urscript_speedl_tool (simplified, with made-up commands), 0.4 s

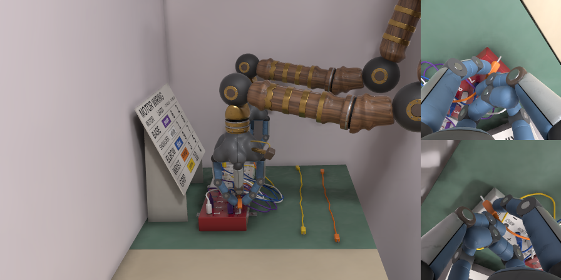R 100 514 1808, -3 100 -3, -18 -4 -98, 0, tips 0 17 152, 17 0 180, 0 -24 111, -11 0 177. L 44 508 1350, -1 100 3, -8 3 -100, 0, tips 0 -17 152, 13 0 178, 0 24 112, -14 0 179. Base. Camera 600, -2 25 97, 100 6 0

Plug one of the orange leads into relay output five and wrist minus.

right: speedl(in_tool([0.009, 0.075, -0.124, -0.39, -0.16, 0.52]), a=5)
right: rq_move(255)
right: set_thumb([0.000, 0.000, 0.000])
right: set_index([0.000, 0.000, 0.000])
right: set_middle([0.000, 0.000, 0.000])
right: set_ring([0.000, 0.000, 0.000])
left: speedl(in_tool([-0.014, -0.127, -0.123, 0.35, -0.14, -0.48]), a=5)
left: rq_move(254)
left: set_thumb([0.000, 0.000, 0.000])
left: set_index([0.000, 0.000, 0.000])
left: set_middle([0.000, 0.000, 0.000])
left: set_ring([0.000, 0.000, 0.000])
set_base([0.000, 0.000, 0.000])
